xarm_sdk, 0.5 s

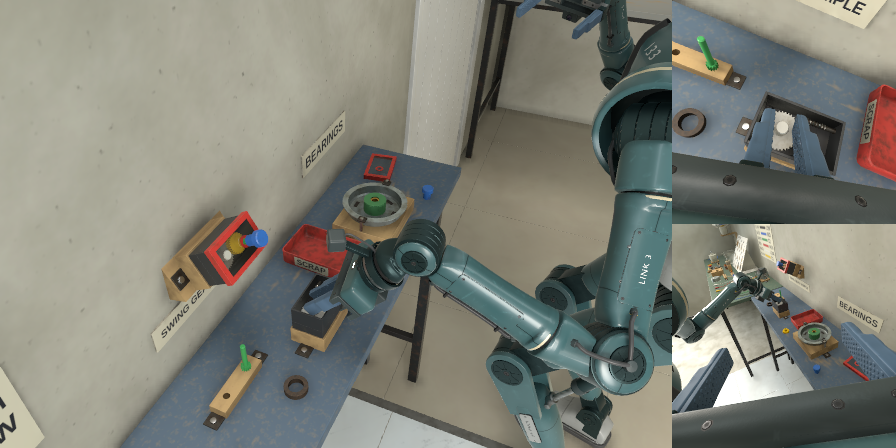R 329 -49 1146, 14 96 -25, 99 -13 8, 110. L 375 586 878, 66 29 -70, 41 -91 1, 19. Camera -31 1033 1530, 49 -60 -64, -78 -63 0
right.set_servo_cartesian([328.7, -49.3, 1145.8, 162.4, -74.7, 99.7])
right.set_gripper_position(850)
left.set_servo_cartesian([374.8, 585.9, 878.1, 179.6, -45.8, 24.2])
left.set_gripper_position(149)

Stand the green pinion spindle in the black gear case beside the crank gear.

right.set_servo_cartesian([328.6, -49.4, 1145.8, 162.4, -74.8, 99.7])
left.set_servo_cartesian([373.5, 649.2, 902.2, 179.4, -48.2, 24.3])
left.set_gripper_position(172)
